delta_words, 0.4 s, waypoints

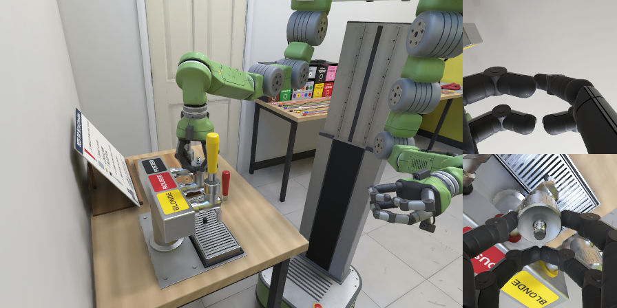R -81 359 629, 0 100 0, 98 0 -21, 34, tips 18 -25 146, 18 25 146, -18 5 140, -18 -5 140. L 298 312 393, -91 16 -39, 32 -35 -88, 0, tips 0 0 147, 18 -11 108, -18 -11 108, -18 11 108. Base. Camera 605, 2 45 89, 100 -4 0

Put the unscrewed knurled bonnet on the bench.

R right 16 away 4 ccw 56 close 15t500532485i500456476m500479488r500521487 L near 1 tipaway 0t500500500i500499501m500499500r500500501 B500500500
